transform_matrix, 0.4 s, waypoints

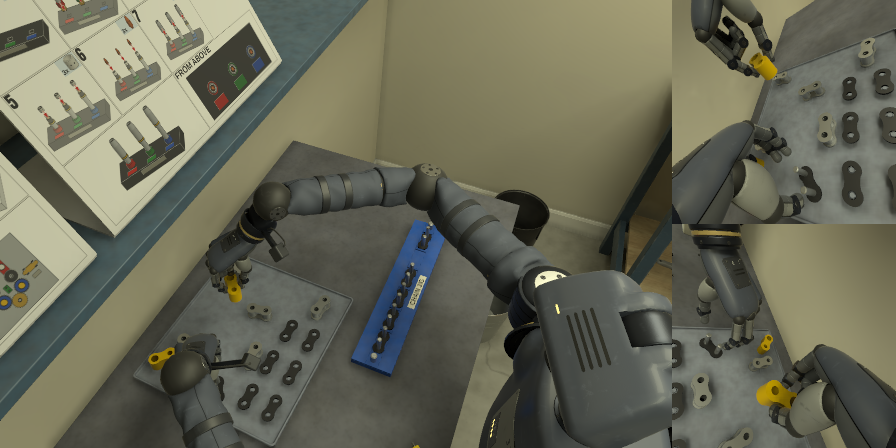R 646 -240 158, 0 0 -100, 83 56 0, 7, tips 15 31 125, 16 62 126, 7 44 64, -9 41 58, -21 41 52. L 636 -85 84, 0 0 -100, -41 91 0, 48, tips 15 -15 125, 24 -78 126, 6 -78 126, -10 -40 66, -21 -39 60. Base. Camera 291 345 1056, 16 -66 -74, -97 -24 1
right matrix: -0.560 0.828 0.003 0.646 0.828 0.560 0.002 -0.240 0.000 0.003 -1.000 0.158; gripper: 0.007; thumb: 0.015 0.031 0.125; index: 0.016 0.062 0.126; middle: 0.007 0.044 0.064; ring: -0.009 0.041 0.058; little: -0.021 0.041 0.052
left matrix: -0.912 -0.409 -0.002 0.636 -0.409 0.912 0.002 -0.085 0.001 0.002 -1.000 0.084; gripper: 0.048; thumb: 0.015 -0.015 0.125; index: 0.024 -0.078 0.126; middle: 0.006 -0.078 0.126; ring: -0.010 -0.040 0.066; little: -0.021 -0.039 0.060
base: 0.000 0.000 0.000

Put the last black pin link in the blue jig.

right matrix: -0.575 0.818 0.003 0.640 0.818 0.575 0.002 -0.239 0.000 0.003 -1.000 0.164; gripper: 0.000; thumb: 0.016 0.042 0.122; index: 0.017 0.052 0.122; middle: 0.007 0.045 0.063; ring: -0.010 0.042 0.057
left matrix: -0.911 -0.411 0.005 0.638 -0.411 0.911 0.001 -0.084 -0.005 -0.001 -1.000 0.074; little: -0.021 -0.039 0.059
